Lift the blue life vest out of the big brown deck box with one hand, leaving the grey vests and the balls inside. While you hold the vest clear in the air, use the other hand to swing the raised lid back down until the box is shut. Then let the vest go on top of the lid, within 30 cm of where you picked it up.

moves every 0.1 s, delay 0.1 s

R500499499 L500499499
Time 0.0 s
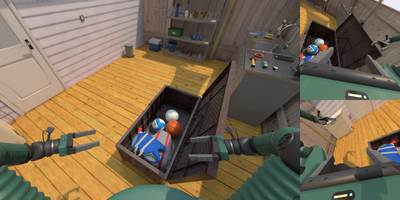C545 R552647307413547515535537586110e575554265 L433642319584532544554458427110e415560259

B500502497
B498509490
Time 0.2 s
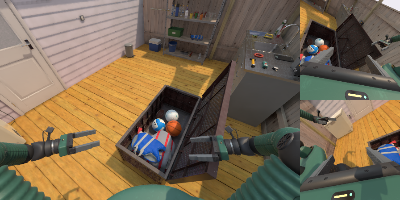C545 R552647307413547515535537586110e575554265 L433642319584532544554458427110e415560259

B496518480
B495528470
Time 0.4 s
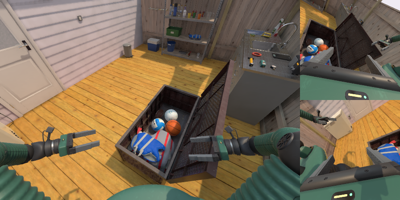C545 R551648307413546515535538586110e573554265 L432642319584532544554458427110e414560258

B494536461
L493500498 B493544452
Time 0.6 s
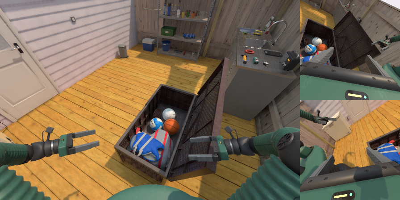C545 R550648307413546515535538586110e572554266 L431642319584532544554458427110e413560258

B493550444
B492556438
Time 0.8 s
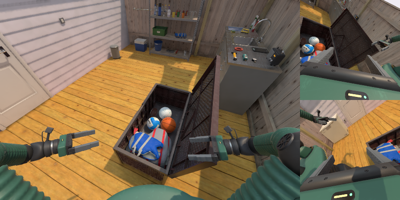C545 R550647307413547515535538586110e574554267 L431642319584532544554458427110e415560258

B491560433
B491564428
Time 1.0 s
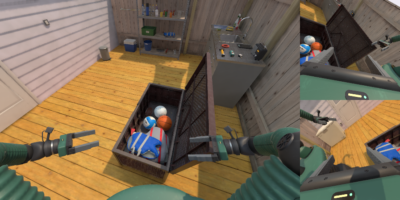C545 R551647307413547515535538586110e575554267 L432642319584532544554458427110e416560258

B491566425
B491567424
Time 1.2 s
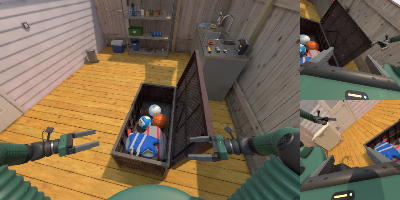C545 R551647307413547515535537586110e575554268 L432642319584532544554458427110e416560258

B491568425
B491567426
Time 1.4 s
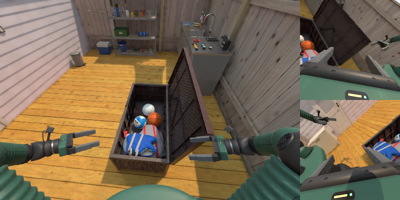C545 R551647307413547515535537586110e576554268 L432642319584532544554458427110e417560259

B492564429
B492560433
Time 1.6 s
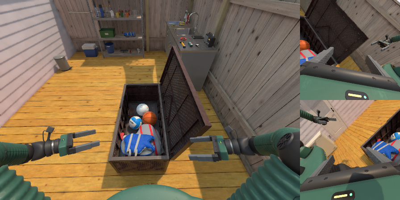C545 R552647307413547515535537586110e577554268 L433642319584532544554458427110e418560259

B492555439
B493548445
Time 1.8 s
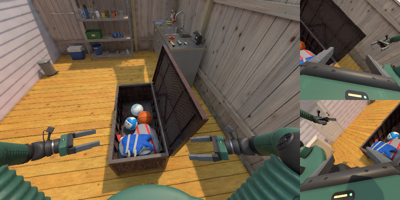C545 R552647307413547515535537586110e576554265 L433642319584532544554458427110e417560260

B494541453
B494534462
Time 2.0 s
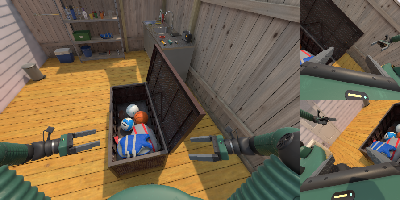C544 R553647307413547515535537586110e578554267 L434642319584531544554458427110e419560259

B495526471
B497517480
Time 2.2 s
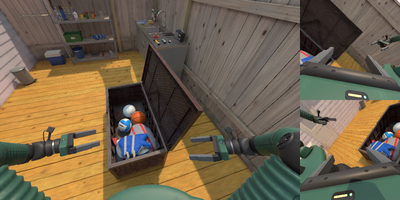C545 R553647307413547515535537586110e577554265 L434642319584531544554458427110e418559260

B499508490
hold
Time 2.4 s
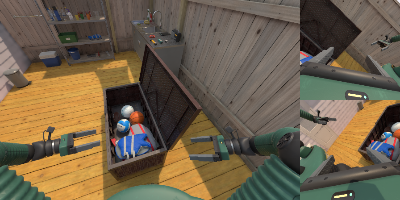C545 R553647307413547515535537586110e578554265 L435642319584531544554458427110e418559260

hold
R503499499
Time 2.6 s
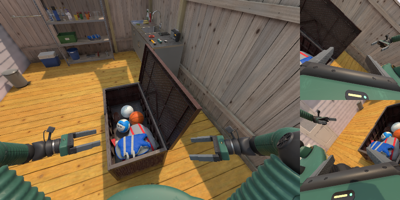C545 R553647307413547515535537586110e577554265 L434642319584532544554458427110e417559259

hold
hold
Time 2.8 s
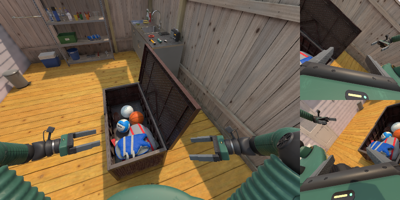C545 R552647307413547515535538586110e575554265 L433642319584532544554458427110e415559259

hold
hold
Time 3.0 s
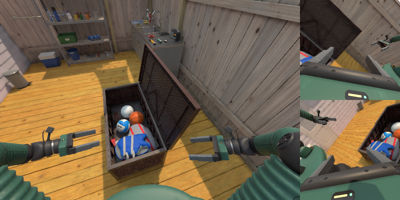C545 R552647307413547515535537586110e575554265 L433642319584532544554458427110e415560259

hold
hold
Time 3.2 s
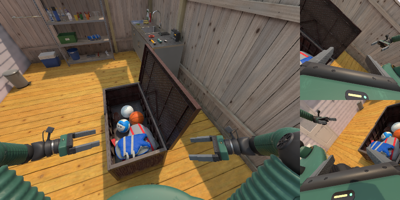C545 R552647307413547515535537586110e575554264 L433642319584532544554458427110e416560259

hold
L500500500
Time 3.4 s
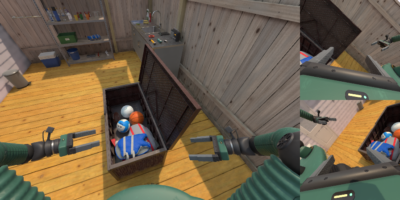C545 R552647307413547515535537586110e575554265 L433642319584532544554458427110e415560259

L500505506499499502500
L501512515498498504500
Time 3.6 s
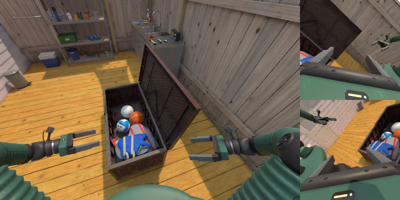C545 R552647307413547515535537586110e575554265 L433643320584533544555458427110e415560260

L502520525497496506500
L503529534496494508500
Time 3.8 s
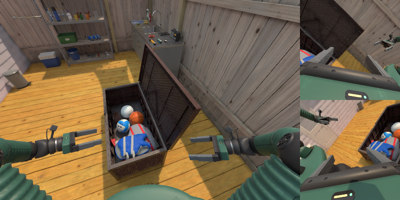C545 R552647307413547515535537586110e575554265 L433646324582536545557459429110e415560261

L504536542494492509500e500510518
L505541548493490511500e500512520
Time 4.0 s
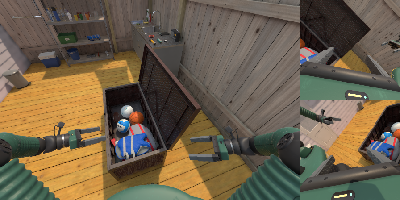C545 R552647307413547515535537586110e575554265 L434653332578542547562460433110e415562265

L506545553492487512500e504513523
L509548555491485513500e508515527
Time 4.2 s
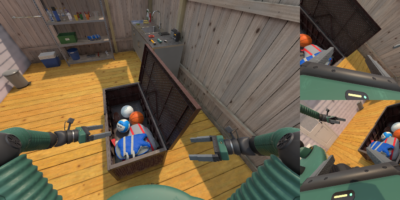C545 R552647307413547515535537586110e575554264 L435665345569552550572461442110e415567272

L512549553491484513500e511517529
L515549549490482513500e513518530
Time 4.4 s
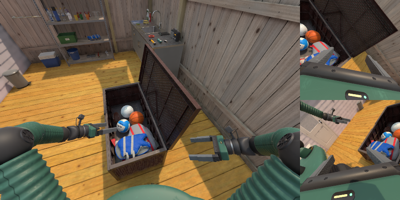C545 R552647307413547515535537586110e575554264 L437673354561560552579463450110e416569275

L517549543489481513500e516519529
L519548534488480513500e519520529
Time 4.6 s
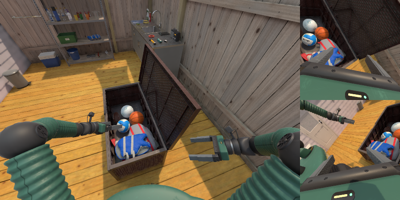C545 R552647307413547515535537586110e575554264 L441687366545571554589468467110e420575284

L521546523488480512500e521521527
L522543512488480512500e522521525
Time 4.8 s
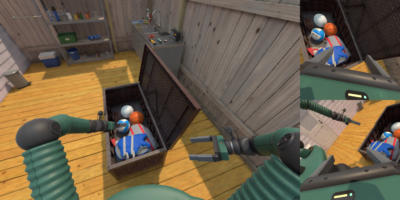C545 R552647307413547515535537586110e575554264 L444695371535577553594472478110e422577287

L522539502487481511500e523521523
L521534493487483511500e523519520
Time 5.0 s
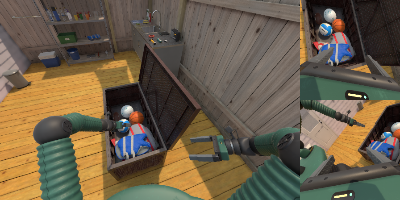C545 R552647307413547515535537586110e574554264 L450707373518586548598480498110e428584295

L519528488488485510500
L517523484490487509500
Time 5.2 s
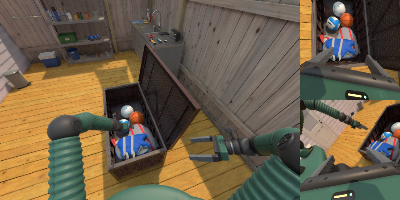C545 R552647307413547515535537586110e574554264 L453712371509590543599486507110e431586297

L515519481491490508500e518514511
L511513483493493507500
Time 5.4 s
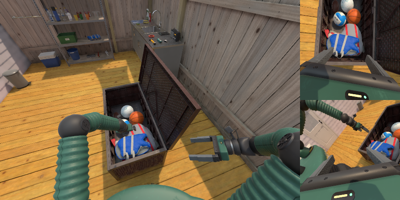C545 R552647307413547515535538586110e574554264 L457717368500593537598493517110e436589300

L507508487494495504500
L504504492497497502500
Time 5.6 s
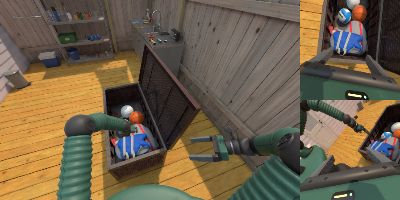C545 R552647307413547515535538586110e574554264 L459720365494595532598498522110e438592302

hold
hold
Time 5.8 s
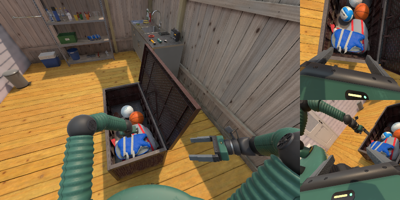C545 R552647307413547515535538586110e574554264 L460720364493595530597500524110e440593302

L500498499
hold
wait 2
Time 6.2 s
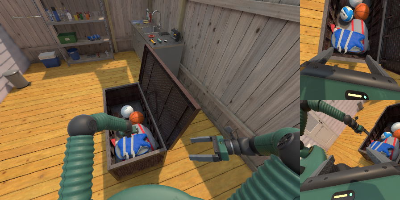C545 R552647307413547515535538586110e574554264 L460720364493595530597500524110e440593302

L499497499
L498497498
hold
